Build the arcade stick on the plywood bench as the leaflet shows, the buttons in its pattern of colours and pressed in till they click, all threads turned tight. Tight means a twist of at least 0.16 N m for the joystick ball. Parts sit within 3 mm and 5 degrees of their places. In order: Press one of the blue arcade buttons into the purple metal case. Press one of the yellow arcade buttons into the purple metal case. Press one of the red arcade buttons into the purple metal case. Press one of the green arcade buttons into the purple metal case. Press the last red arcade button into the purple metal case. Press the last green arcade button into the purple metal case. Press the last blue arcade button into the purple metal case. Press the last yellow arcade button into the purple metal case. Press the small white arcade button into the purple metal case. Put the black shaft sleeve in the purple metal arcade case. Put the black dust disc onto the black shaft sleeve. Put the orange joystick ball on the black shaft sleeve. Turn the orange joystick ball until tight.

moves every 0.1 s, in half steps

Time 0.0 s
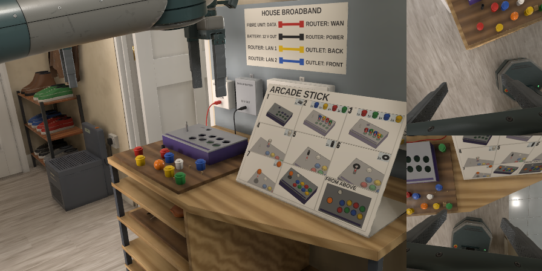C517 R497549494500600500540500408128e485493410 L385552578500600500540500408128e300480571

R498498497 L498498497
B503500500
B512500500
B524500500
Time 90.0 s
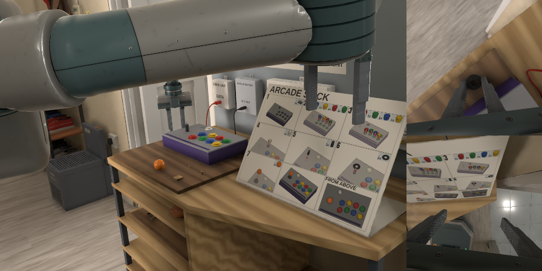C517 R560558450500600500540500408128e531504371 L465620623500600500599500511034e388524597

L498442497500502500500
L502402492500510500500
L508378482500520500500e490454503
L523380452500526500500e501454502
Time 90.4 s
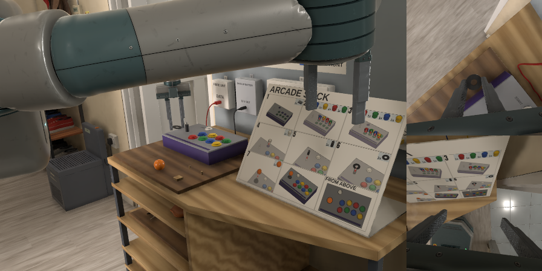C517 R560558450500600499540500408128e531504371 L465608623500600500600500506034e385520597

L538402425500528500500e523462500
L547436410501528502500
L547466410499530503500
L537490428498530501500
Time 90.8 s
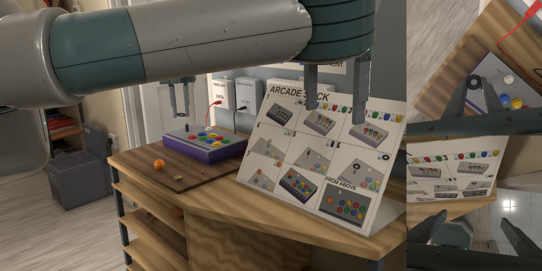C517 R560558450500600500540500408128e531504371 L472595610500600501599500489034e388515597

L526504448498528501500
L513506470499520498500
hold
hold
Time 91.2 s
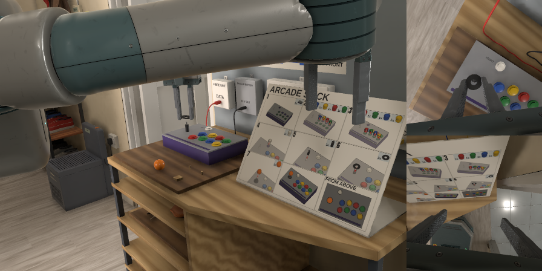C517 R560558450500600500540500408128e531504371 L475596604500600500597500477034e391515597

hold
L499508494
L499520491
L501530490
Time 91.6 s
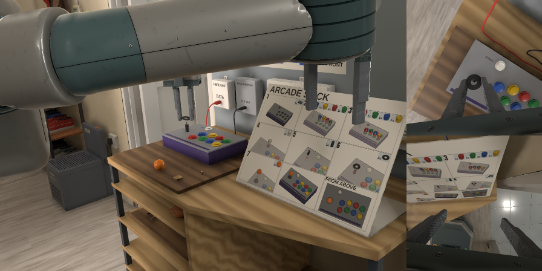C517 R560558450500600500540500408128e531504371 L475597603500600500597500476034e391516597

L500530493
L500524496
L498516497
L496508498
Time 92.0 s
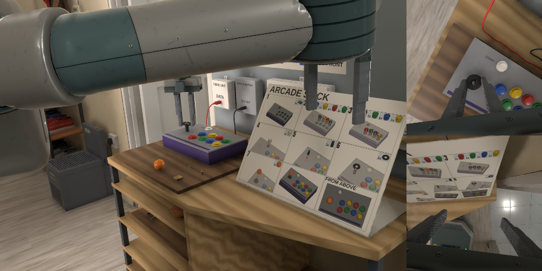C517 R560558450500600500540500408128e531504371 L476602603500600500597500476034e391518597

L493502500
L493500500501500497500
L496502498498500492500
L501504497495500484500
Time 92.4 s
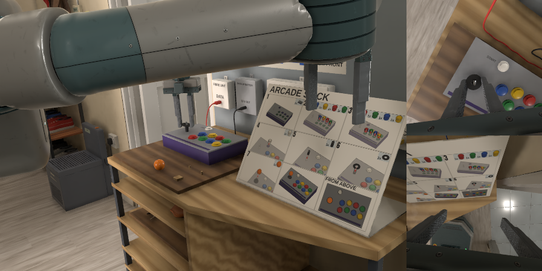C517 R560558450500600500540500408128e531504371 L475603603502600500597498476034e390518597

L501506497495500480500
L501510497
L501516497499500494500
L499520498503500510500
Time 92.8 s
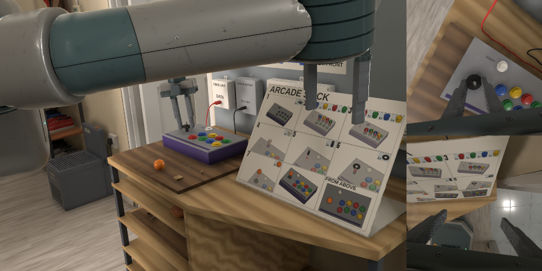C517 R560558450500600500540500408128e531504371 L475605603510599498597489476034e385519597

L499518498505500520500
L499510498505500520500
hold
hold
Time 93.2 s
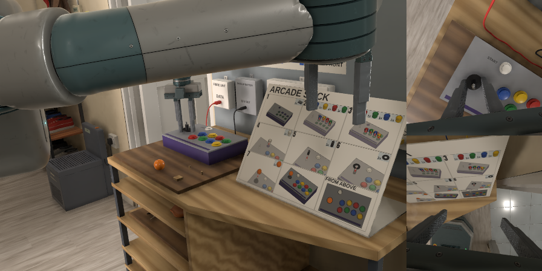C517 R560558450500600500540500408128e531504371 L475608603500600500597500476034e392520597

hold
hold
hold
L500498496500500500511
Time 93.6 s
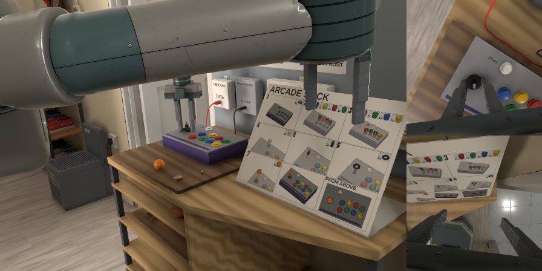C517 R560558450500600500540500408128e531504371 L475608603500600500597500476034e392520597

hold
hold
hold
L499484498e504490500
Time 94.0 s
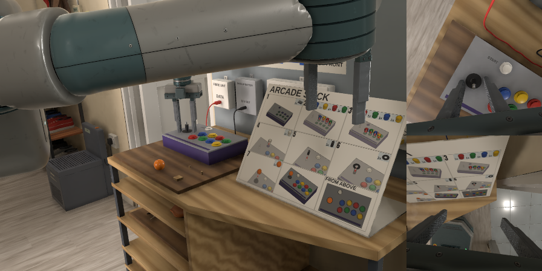C517 R560558450500600500540500408128e531504371 L475608603500600500597500476045e392520597

L499460498e503482501
L494444485502494499500e497478502
L483446459500486500500e486478504
L472464428500476500500
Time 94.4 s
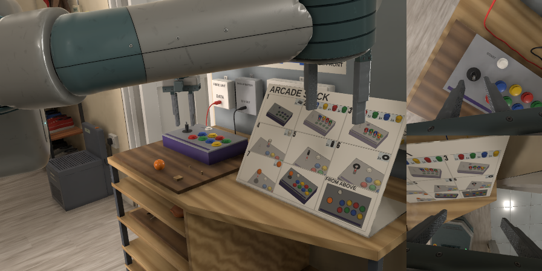C517 R560558450500600500540500408128e531504371 L474600599500600500598500481045e390517597

L461486405500472500500
L458500391500470500500
L453510382498470501500
L453514379498470501500
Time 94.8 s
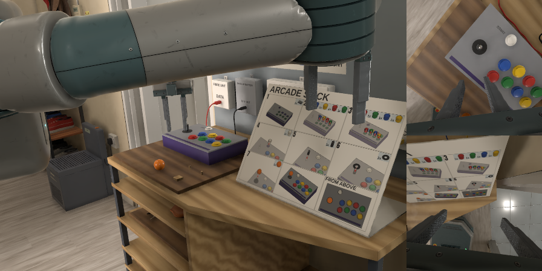C517 R560558450500600500540500408128e531504371 L467600581501600501600500498045e385516598

L452516380498472501500
L453516379498472501500
L453518379498470501500
L455518385498470501500e521508497
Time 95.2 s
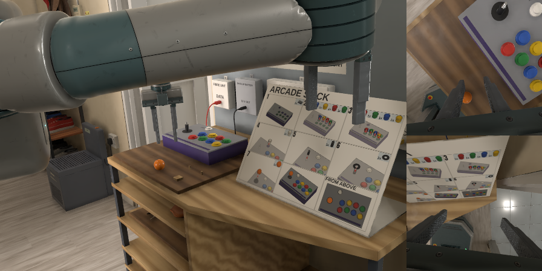C517 R560558450500600500540500408128e531504371 L459603562500600501599500515045e384519598

L460518398498470501500e520512498
L467518420500470500500e520514498
L475518441498470501500e517518497
L485514462500476500500e515514498
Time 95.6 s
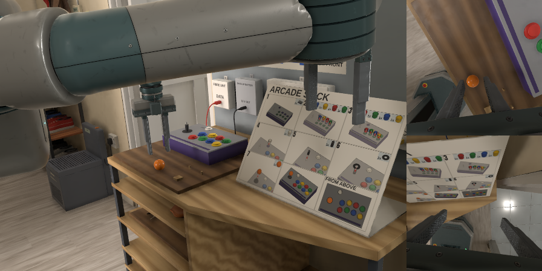C517 R560558450500600500540500408128e531504371 L454607549500600501595500532045e386521597

Le509508499
hold
L498498497
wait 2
L498520497
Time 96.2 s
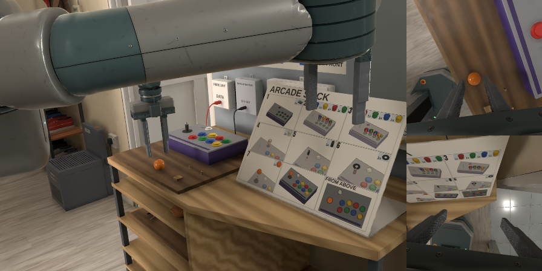C517 R560558450500600500540500408128e531504371 L454607548500600501593500536045e387522597

L498544497
L498558497
L499556498
L499540498499500498500
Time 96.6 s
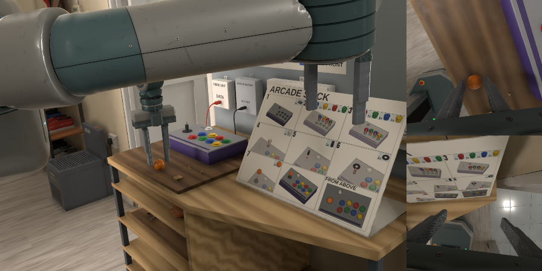C517 R560558450500600500540500408128e531504371 L454616547500600500593500536045e389525596

L499522498
L499508498
hold
hold
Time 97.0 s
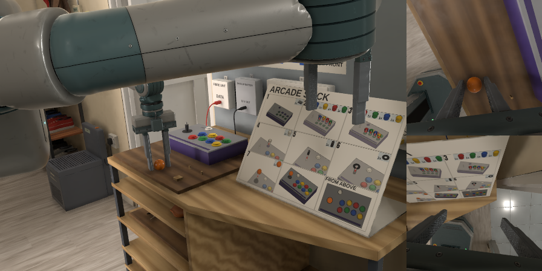C517 R560558450500600500540500408128e531504371 L454619547500600500593500536045e388527596

L499498498500500500460
L499498498500500500460
L499498498500500500460
L499498498500500500490
L497494499500500500490
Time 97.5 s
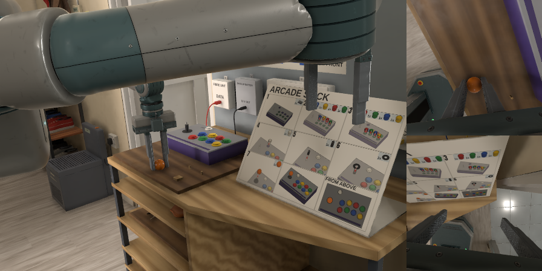C517 R560558450500600500540500408128e531504371 L454619547500600500593500536033e388527596

L500474504500500500490e503486501
L505454516500496500500e498470504
L515438542500484500500e489466504
L527434570500470500500e480466505
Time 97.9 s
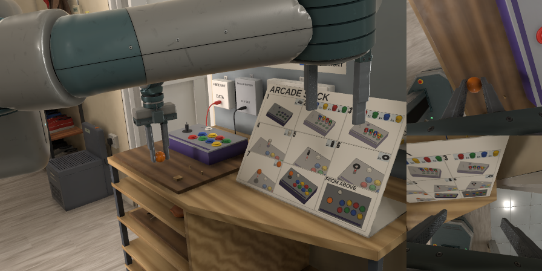C517 R560558450500600500540500408128e531504371 L455612552500600500592500540033e387523597

L534436591500460500500
L537442601500454500500
L540446606500452500500
L541450608503452501500
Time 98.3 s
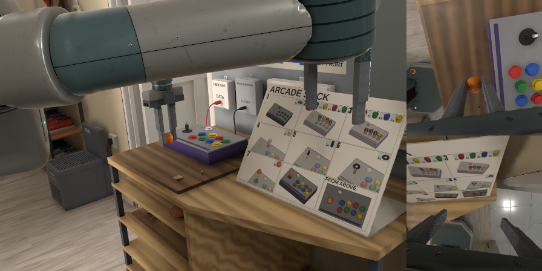C517 R560558450500600500540500408128e531504371 L462602569500600499578501563033e383519598

L541454608503454501500
L542456609502454499500
L542460609502454499500
L542464609502452499500
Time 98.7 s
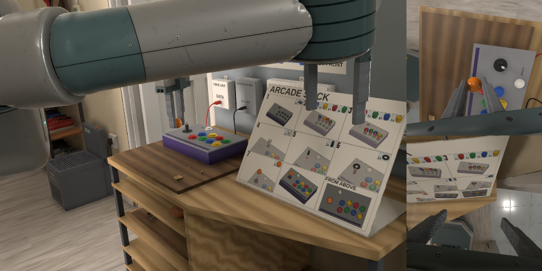C517 R560558450500600500540500408128e531504371 L469596587500600499558501581033e384517598

L537472601502452499500e536488498
L532482588502454499500
L524496565503454501500
L518504543503456501500
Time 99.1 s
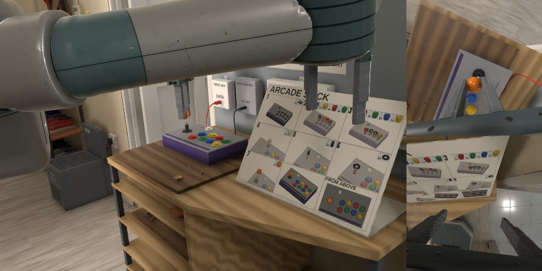C517 R560558450500600500540500408128e531504371 L474593602500600499534501594033e389515597

L508506521503468501500
L502504508
hold
hold
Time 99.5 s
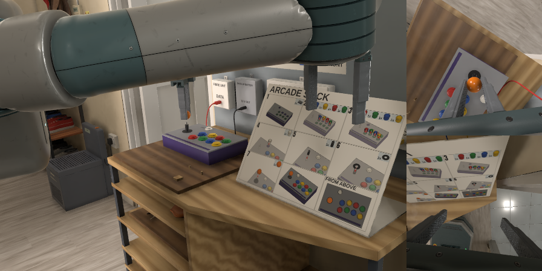C517 R560558450500600500540500408128e531504371 L475595604500600500524500597033e391516597

hold
L498504497
L500510496
L500516496
L501516497
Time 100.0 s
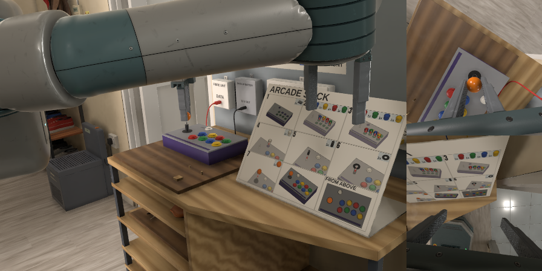C517 R560558450500600500540500408128e531504371 L475596603500600500524500597033e391516597

L499514498502498499500
L497512499501506497500
L498508497499546498500
L499502498499590498500e506502499
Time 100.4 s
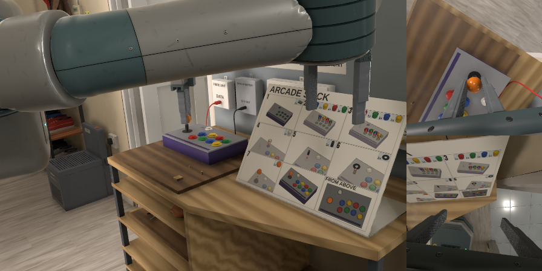C517 R560558450500600500540500408128e531504371 L475598604500600500530500595033e391517597

L499502498500624500500
L499502498500640500500
L499502498500644500500e506500499
L499502498500646500500
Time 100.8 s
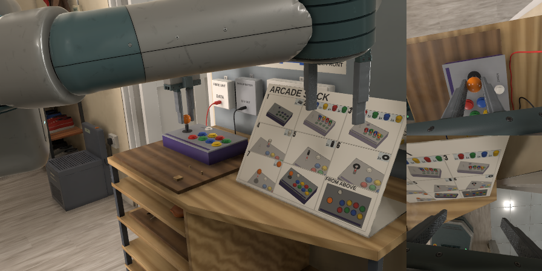C517 R560558450500600500540500408128e531504371 L475598604500600500587500550033e391517597

L498502497500646500500
L498502497502646499500
L498502497502646499500e509502499
L498502497500646500500
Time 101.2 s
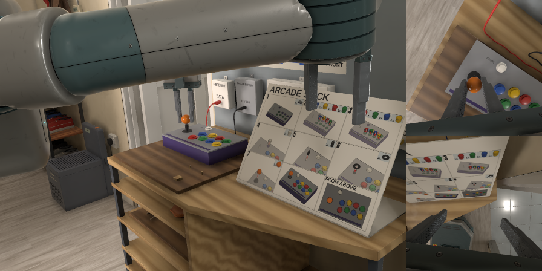C517 R560558450500600500540500408128e531504371 L475599604500600500595500469033e391517597

L498502497500646500500
L498502497500646500500e509496499
L498502497500646500500
L498502497500646500500
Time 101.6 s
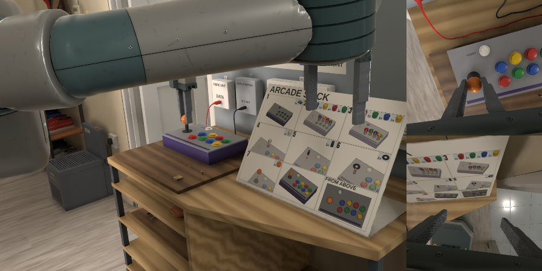C517 R560558450500600500540500408128e531504371 L475599604500600500541500409033e391517597

L498502497500646500500
L498502497500646500500e506500499
L499502498500646500500
L499502498502646499500
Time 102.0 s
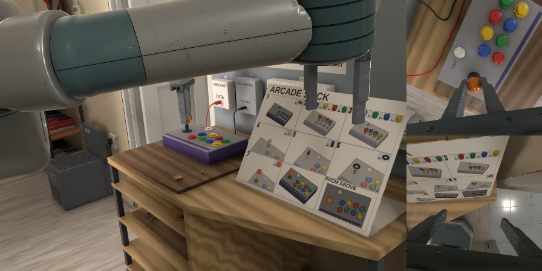C517 R560558450500600500540500408128e531504371 L475599604500600500459500409033e391517597

L499502498502646499500
L497502499502646499500e509500499
L497502499500646500500
L499502498500646500500
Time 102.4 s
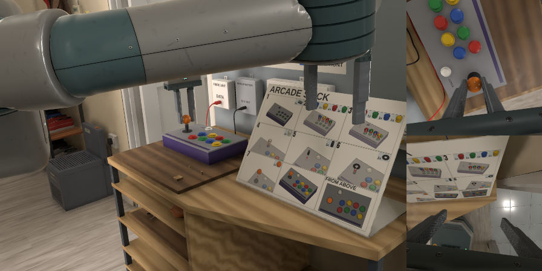C517 R560558450500600500540500408128e531504371 L475599603500600500405500469033e391517597

L499502498502646499500
L499502498502646499500e509500499
L499502498500646500500
L499502498500646500500
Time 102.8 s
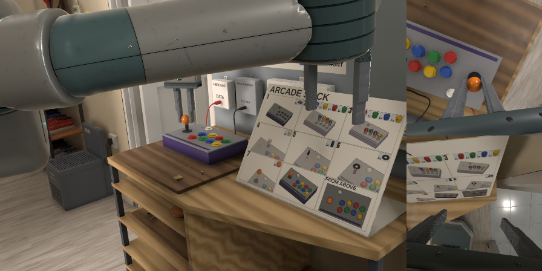C517 R560558450500600500540500408128e531504371 L475599604500600500413500550033e391516597

L499502498500646500500
L499502498500638500500e506502499
L499502498500598500500
L499502498500554500500
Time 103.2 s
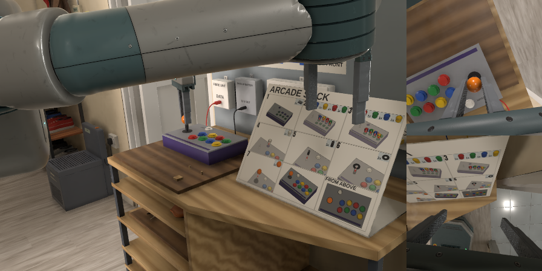C517 R560558450500600500540500408128e531504371 L475599604500600500472500596033e391517597

hold
hold
hold
hold
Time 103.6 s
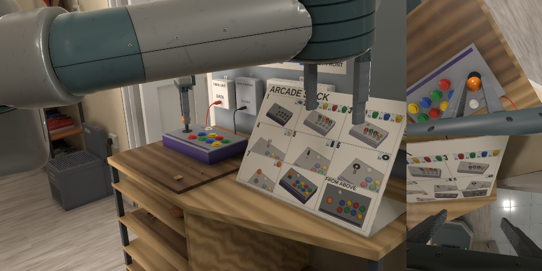C517 R560558450500600500540500408128e531504371 L475599604500600500481500598033e391516597

L499502498500500500510
L499502498500500500509
hold
hold
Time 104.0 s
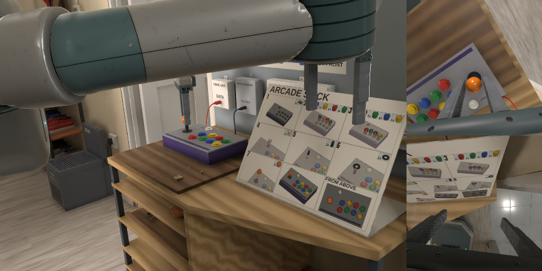C517 R560558450500600499540500408128e531504371 L475600604500600500481500598042e391517597

L498494497500476500500
L498494497500432500500
L498496497500390500500e509500499
L499498498500366500500
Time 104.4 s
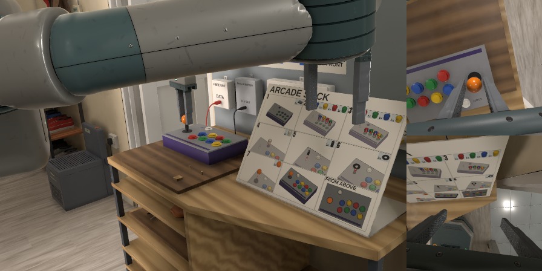C517 R560558450500600500540500408128e531504371 L475599604500600500444500583042e391517597

L499498498500358500500
L499496498500358500500
L498498497500356500500e506500499
L498498497500356500500
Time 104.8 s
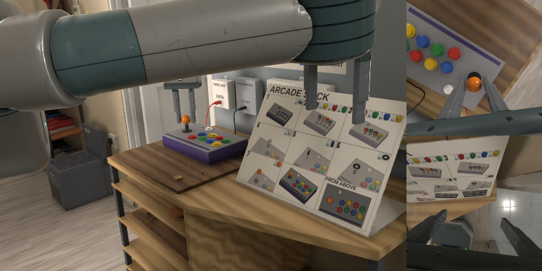C517 R560558450500600500540500408128e531504371 L475599604500600499401500514042e391517597

L498498497500356500500
L499498498500356500500e509498499
L499496498501356502500
L499496498501356502500
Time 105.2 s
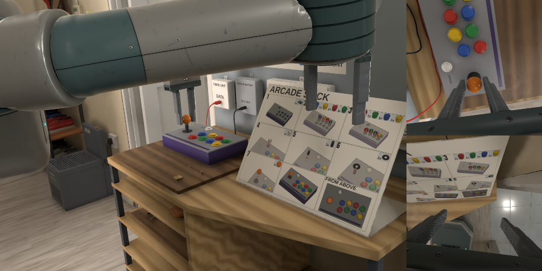C517 R560558450500600499540500408128e531504371 L475599604500600500423500436042e391517597

L498496497500356500500
L498498497500356500500
L498498497500356500500e506502499
L501498497500356500500
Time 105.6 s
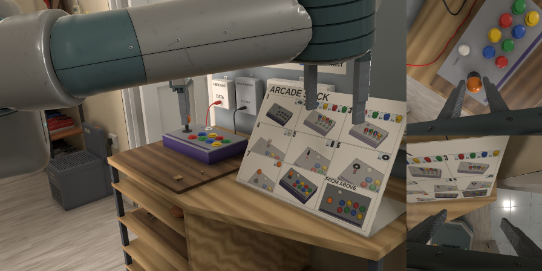C517 R560558450500600500540500408128e531504371 L475599604500600500496500400042e391517597

L501498497500356500500
L499498498500356500500e506498499
L498496497500356500500
L498496497500356500500
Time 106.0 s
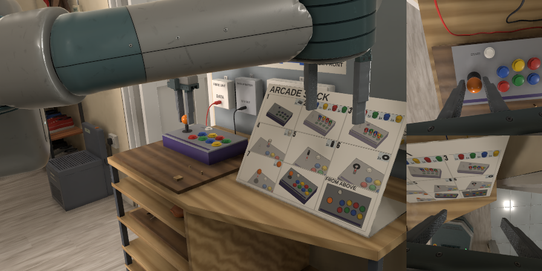C517 R560558450500600500540500408128e531504371 L475599604500600500571500430042e391517597

L498496497500356500500
L499498498500356500500e506500499
L499498498500356500500
L501496497500356500500
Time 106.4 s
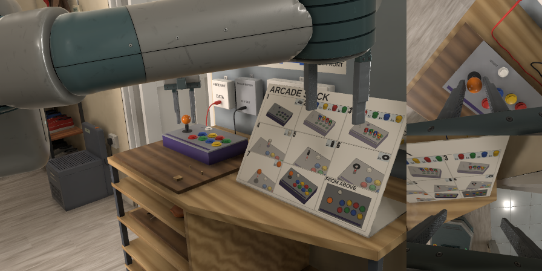C517 R560558450500600500540500408128e531504371 L475599604500600500600500505042e391517597

L498496497500356500500
L499496498500356500500e506502499
L499498498500356500500
L499498498500356500500
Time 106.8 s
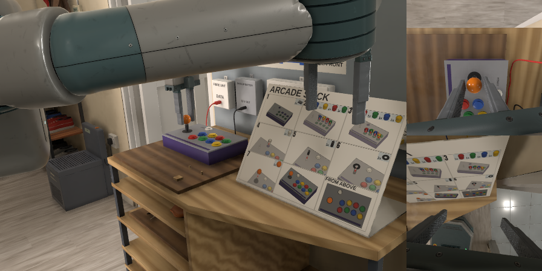C517 R560558450500600500540500408128e531504371 L475599604500600500563500578042e391518597

L500498496500380500500e506500499
L498498497502424499500
hold
hold
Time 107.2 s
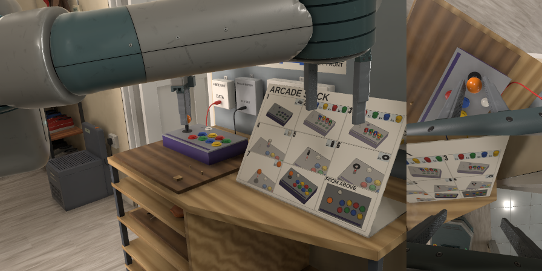C517 R560558450500600500540500408128e531503371 L475599604500600500525500597042e391517597

L499496498500498500460
L499496498500500500460
L501496497500500500460
hold
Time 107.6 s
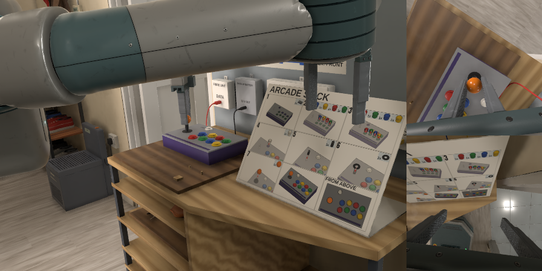C517 R560558450500600500540500408128e531503371 L475599604500600500524500597033e391517597

L501496497500526500500
L501496497500570500500
L499496498500610500500
L499496498500634500500e509498499
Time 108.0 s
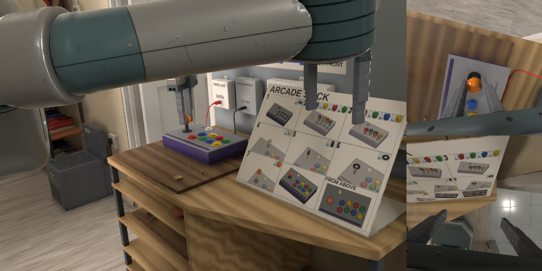C517 R560558450500600500540500408128e531503371 L475599604500600500561500579033e391518597

L499496498500642500500
L498496497500644500500
L500496496500644500500
L498496497500644500500e506498499
